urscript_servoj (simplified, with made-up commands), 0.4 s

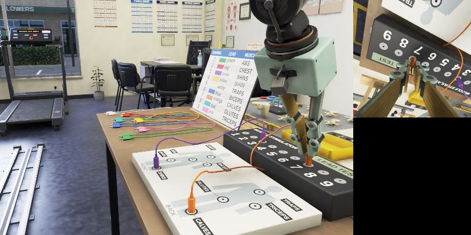R joints 42 66 57 32 48 -82, 939 -637 892, 43 16 -89, -34 94 0, 9. Torso joints 164. Base. Camera 454 -1122 1117, 33 91 -25, 94 -34 0
servoj([0.7332, 1.1538, 0.9969, 0.5663, 0.8416, -1.4352])
rq_move(242)
set_torso([0.164])
set_base([0.000, 0.000, 0.0000])

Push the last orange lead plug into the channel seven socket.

servoj([0.7332, 1.1667, 0.9945, 0.5713, 0.8331, -1.4427])
rq_move(241)
set_base([0.000, 0.000, -0.0001])
